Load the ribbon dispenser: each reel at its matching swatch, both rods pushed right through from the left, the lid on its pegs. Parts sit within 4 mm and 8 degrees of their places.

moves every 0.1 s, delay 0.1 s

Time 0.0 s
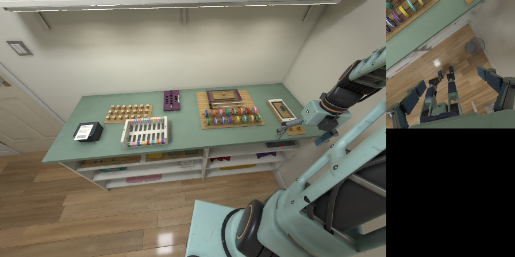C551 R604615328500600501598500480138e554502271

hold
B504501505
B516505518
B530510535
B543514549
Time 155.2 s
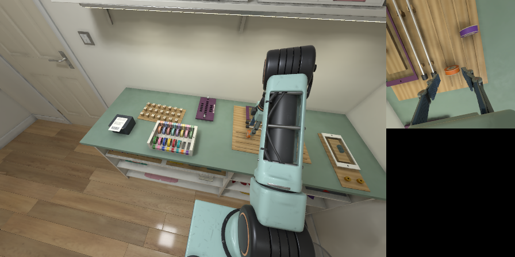C551 R591666386501600507479507403066e553540325

R498518499500499500500
R499521499
R500518500
R500513500
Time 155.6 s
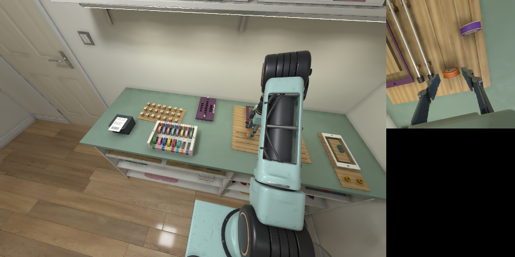C551 R590674386501600507480507402066e554545327

R500507501500500500460
R500502500500500500460
R500500500500500500460
R500499500500500500460
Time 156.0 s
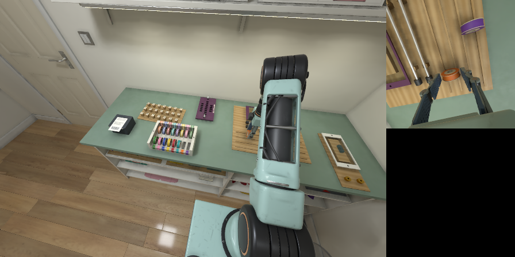C551 R590676386501600507480507402052e554546328

R500500500500500500490
R500500500500500500490
R500500500500500500490
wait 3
R500485500
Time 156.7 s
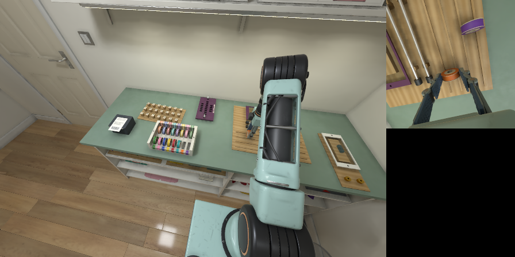C551 R590676386501600507480507402052e554546328

R499469500
R493458498
R485457496
R471466495
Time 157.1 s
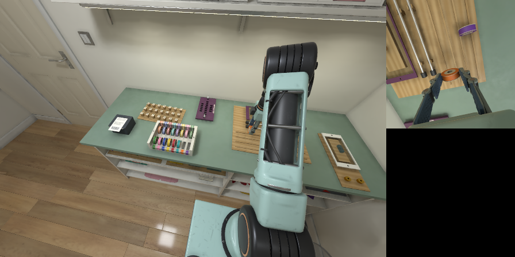C551 R587660385501600508480508402052e550535322

R459477492
R451490490
R449497489500500500500
R449500489
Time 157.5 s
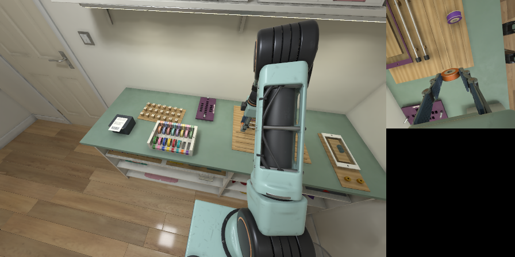C551 R567654380502600508480508402052e538527315

R449499489500499500500
R450500490
R449500489
R450500489501500501500
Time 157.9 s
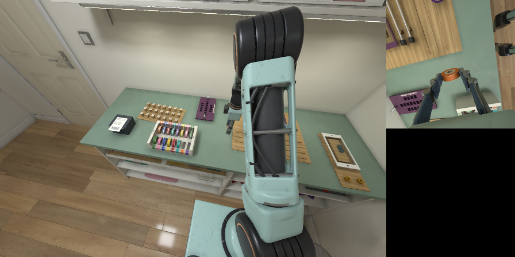C551 R545654375502600508481508402052e526523310

R449500489
R449500490
R449500490500499500500
R449500490
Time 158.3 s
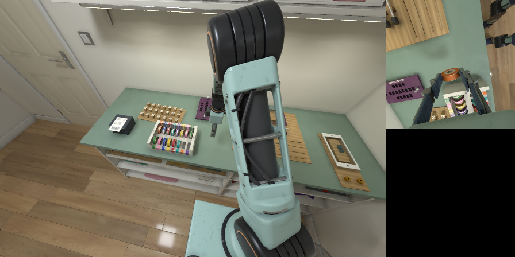C551 R522654370501600509481509402052e515521304

R451500489
R450501489
R450502490501499500500
R453504491
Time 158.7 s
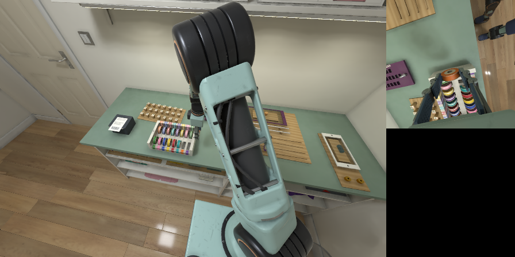C551 R500654365501600510482510402052e504521298

R457505491501500501500
R467505493
R477503495
R488502497
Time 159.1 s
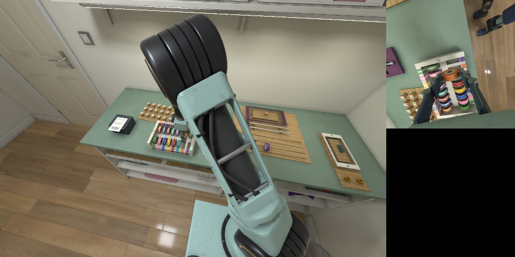C551 R485656362501599511482511402052e496523295

hold
R500500501
hold
R500501500
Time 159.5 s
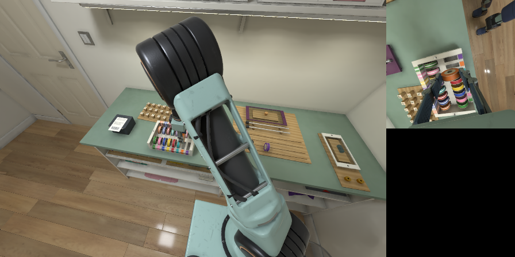C551 R484656362500599510482510402052e496524295

R500508500
R500515500
R500521501
R500523500
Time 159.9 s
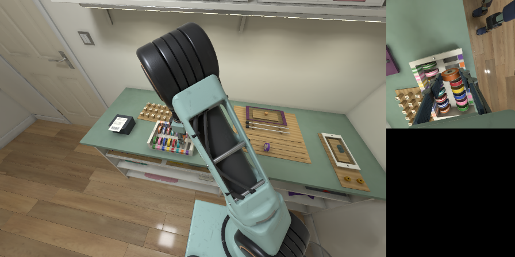C551 R484662362501599510482510402052e494527298

R499520500
R500515500
R500512500
R500511500
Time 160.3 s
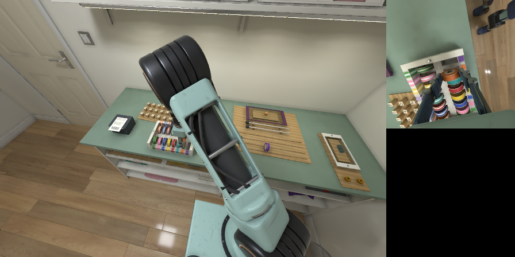C551 R484670362501599510482510402052e493531302

R500511500
R500512499
R500509500
R500505500500500499510
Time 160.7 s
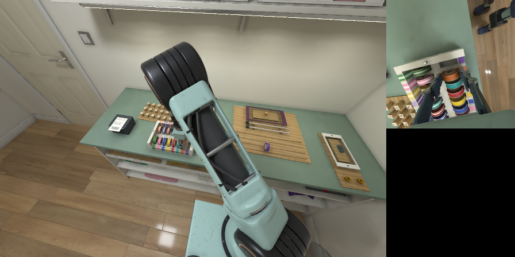C551 R484674362500599511482510402052e492534304

R500502500500500499507
R500500499
hold
R500499500
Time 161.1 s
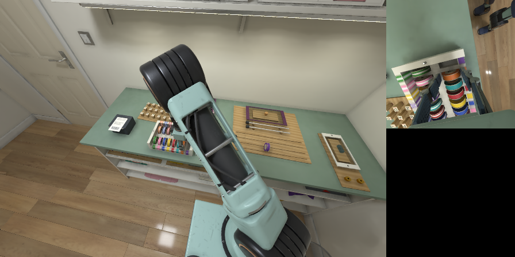C551 R484675362501599511482511402059e491534304

hold
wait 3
R500484500
R501468500500500500507
R508457500
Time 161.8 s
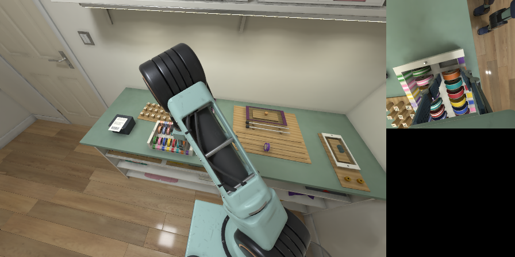C551 R484670362501599511482511402059e493530300

R517456500499500500500
R533470500
R548486499499500500500
R555496499498500500500
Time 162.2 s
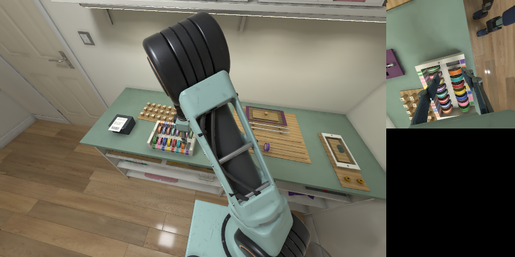C551 R495654362501599510482510402066e503520296

R554500499
R554501499498501500500
R556501499
R555501499498500500500
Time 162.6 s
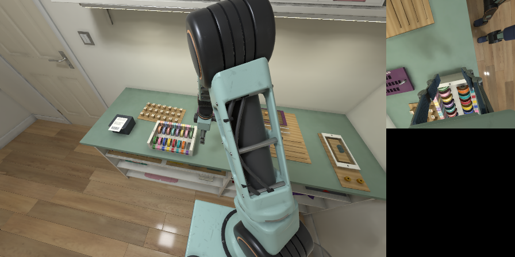C551 R519654362500600508481508402066e516518300

R555501498
R554501499498501500500
R554501499
R554501499498501499500
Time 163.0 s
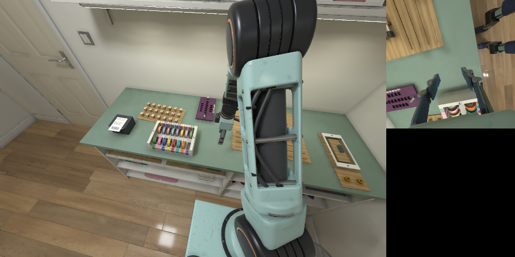C551 R544655362500600505481505402066e529518305

R555501498
R555501499499500500500
R555501499499500500500
R554502499498501500500
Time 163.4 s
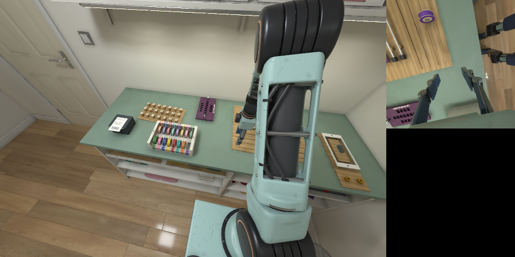C551 R568655361500600503480503402066e541520309

R554503499
R553508499
R553512499499500500500
R550516499
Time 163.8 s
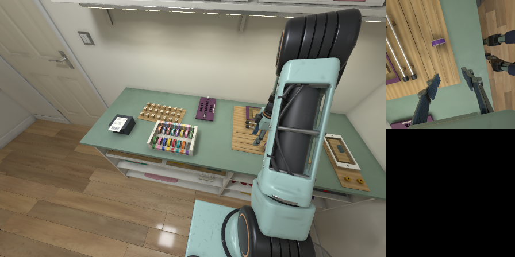C551 R592658361500600501480501402066e554527314

R545518499499501499500
R535516499
R525513499
R512507500
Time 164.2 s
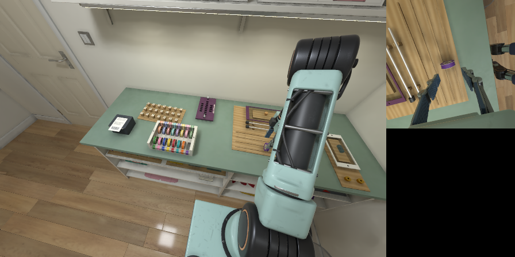C551 R610665361500600500479499402066e564535318

hold
hold
hold
R501510500
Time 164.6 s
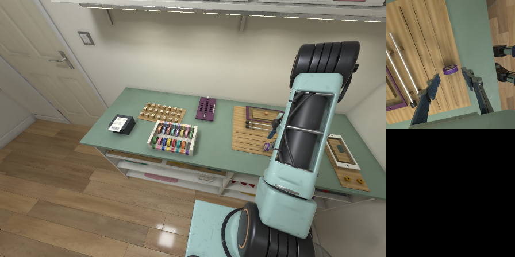C551 R612666361500600500479500402066e565536318

R501519501500499500500
R501523501
R500519500
R499512499
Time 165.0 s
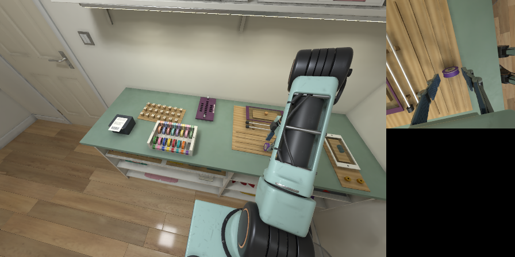C551 R612674361500600500480500402066e567541321

R500507500501500500460
R500503500500500500460
R500500500500500500460
R500499500500500500460
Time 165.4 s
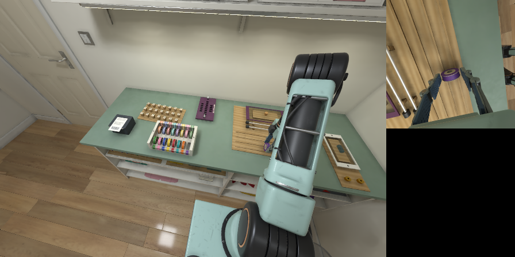C551 R612676361500600500480500402053e568542321

R500499500500500500490
R500499500500500500490
R500500500500500500490
R500500500
hold
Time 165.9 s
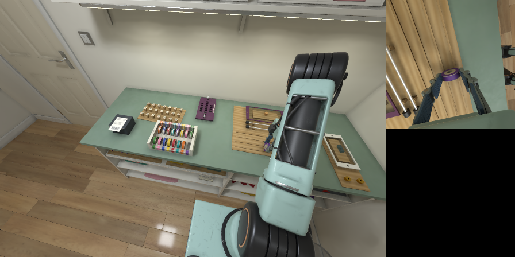C551 R612676361500600500480500402052e568542321

hold
R500485500
R499470500
R494459500
R486457500
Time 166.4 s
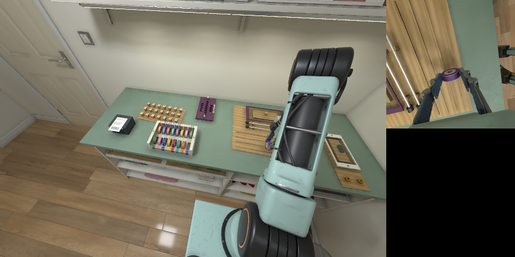C551 R611667361500600500480500402052e565535318

R471464501500500500500
R457477500
R451489500500500500500
R449496501501500500500
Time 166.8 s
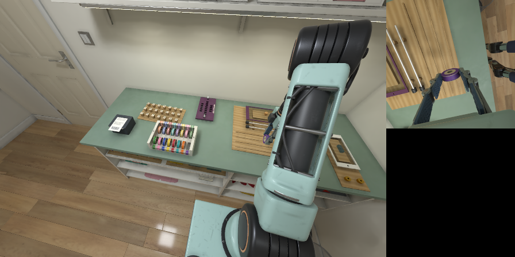C551 R597654361501600501480501402052e553524312

R447500501
R447500501501499501500
R449500501
R448500500501500500500
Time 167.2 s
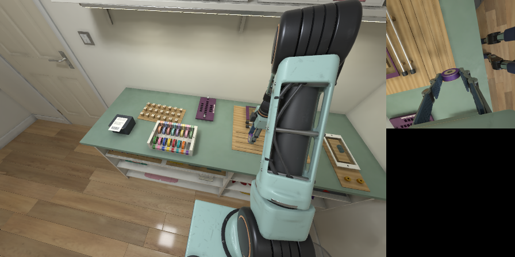C551 R574654361500600503480503402052e541519308

R449500500502500500500
R447500501
R448500500501499500500
R449500500501499500500
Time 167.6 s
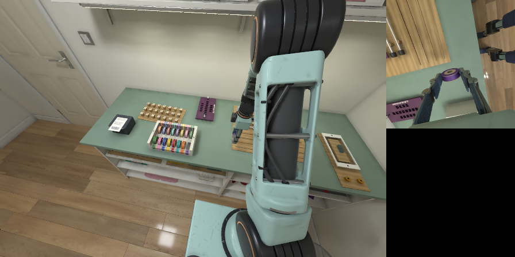C551 R551654361501600505481505402052e529517304

R448500501502500501500
R448500501502500501500
R448500500502499500500
R447500500
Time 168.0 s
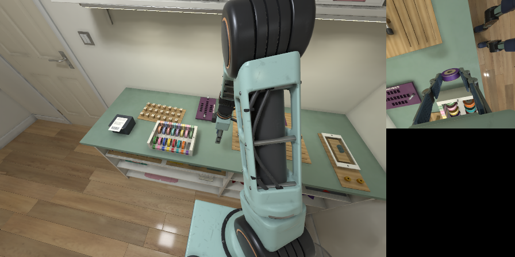C551 R528654361500600508481508402052e517517300

R447501501501500500500
R450502501501500500500
R453504501
R457505500501500501500
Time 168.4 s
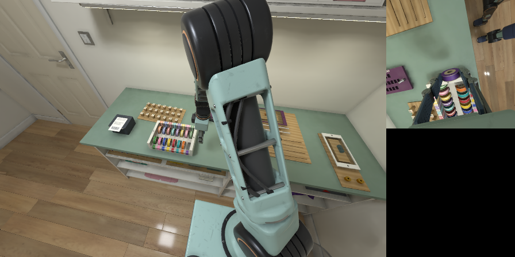C551 R505654361501600509482509402052e505519297

R466505500502500501500
R476504500
R488502500
hold
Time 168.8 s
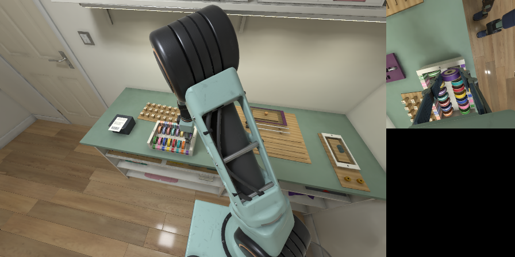C551 R492656360501599511481511402052e500521295

R500500500
R500499500
R500501500
R500508500500499499500
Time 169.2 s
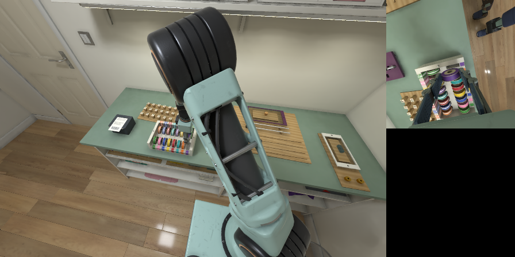C551 R492656360500599511481511402052e500521295

R499516501
R499521501
R500524500
R500521500
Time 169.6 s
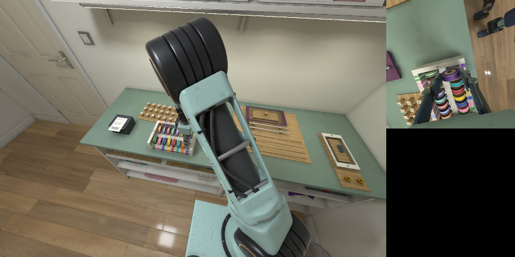C551 R491664361501599511483511402052e497527300

R500515500
R500512500
R500511500
R500511500
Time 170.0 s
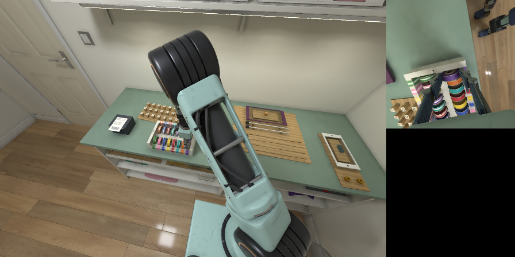C551 R491671361501599511482511402052e496530303

R500511500
R500509499
R500505499500500500510
R500502500500500500507
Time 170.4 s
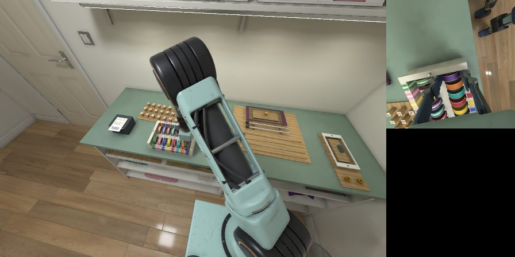C551 R491675360501599511482511402052e496532305

R500500501
hold
hold
hold
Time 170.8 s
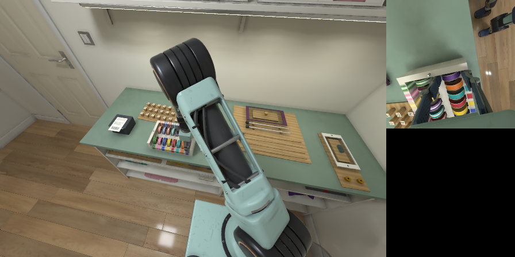C551 R491675361501599511482511402059e496532306

hold
R500484500
R499468500500500500475
R495461501500496499500
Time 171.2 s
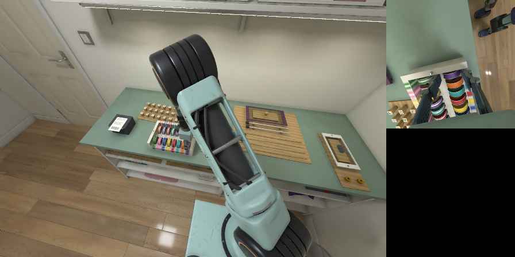C551 R491668361501599511482511402059e497528302

R490464504500491498500
R483475507500486498500
R479486508499483497500
R477494509499482497500
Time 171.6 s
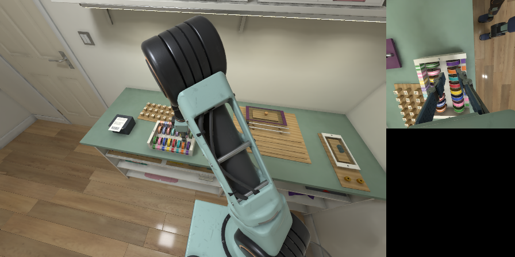C551 R485656363502599511502511401034e496524296

R476498509500481497500
R478500508501481497500
R479500508500482498500
R480500507500482498500
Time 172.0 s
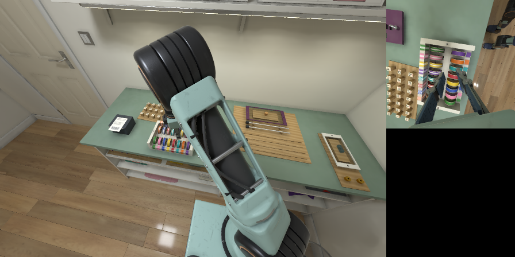C551 R475656367503599512530511405034e493527297

R482501508500482497500
R480501507500481498500
R481500507500481498500
R482500507501482498500
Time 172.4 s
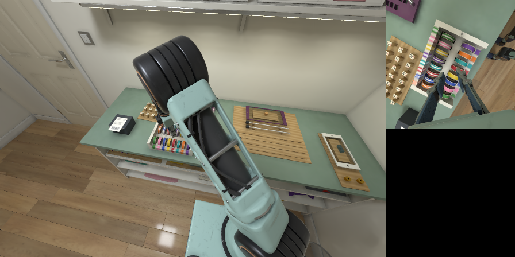C551 R466656370504599513557509418034e491530299

R481501507501482498500
R481501507500482497500
R482501508500482497500
R480501508500482498500
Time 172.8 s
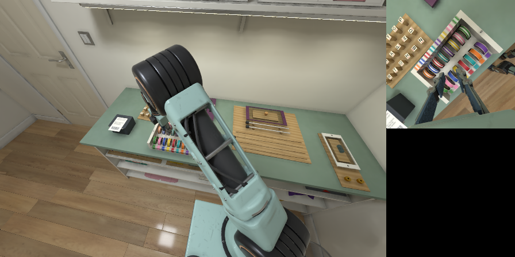C551 R458656373504599515577506437034e489534302

R480502508500481498500
R479502509501482498500
R478503508500482497500
R475503509500481497500
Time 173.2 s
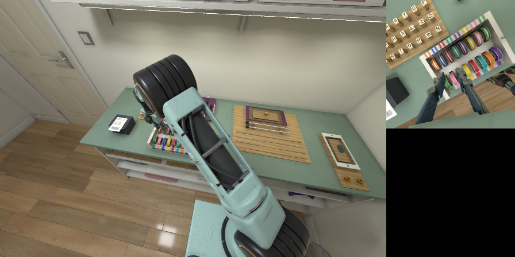C551 R448657376504599516592502461034e487540305

R474504510500482498500
R475504510500487499500
R478503509501492499500
R487502505501496500500
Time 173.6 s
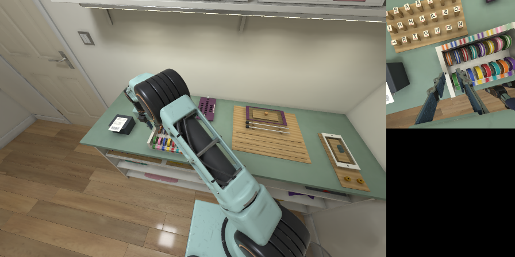C551 R438658380504598517598499481034e483549308

R496501501
hold
hold
R498507500
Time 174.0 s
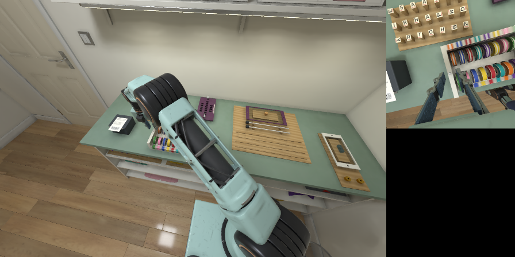C551 R437659381503598517598500482034e483549308

R497514500
R497519500
R499519500
R500517500
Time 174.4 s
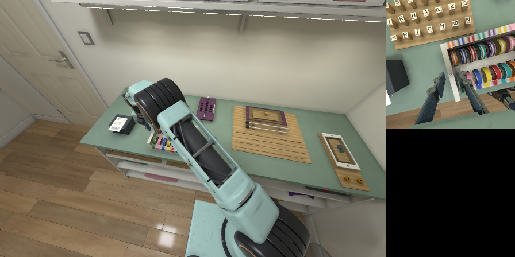C551 R436666381503598517598500482034e481554309

R500516500
R500512500
R500507500500500500466
hold
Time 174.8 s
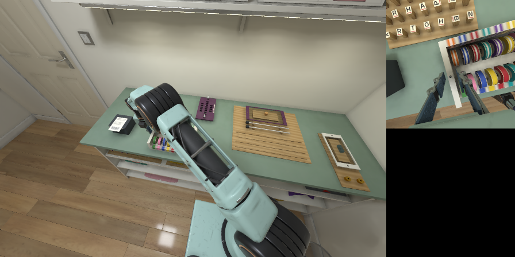C551 R436671381503598517598500482032e480557310

R500500500
hold
R500499500
hold
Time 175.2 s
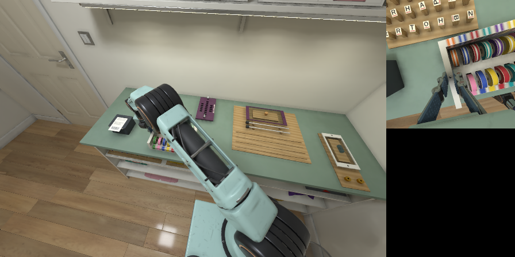C551 R436671381503598517598500482015e480557310

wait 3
R500498500
hold
hold
R501498498500499500500
R502498495500497500500
R503498492500496500500
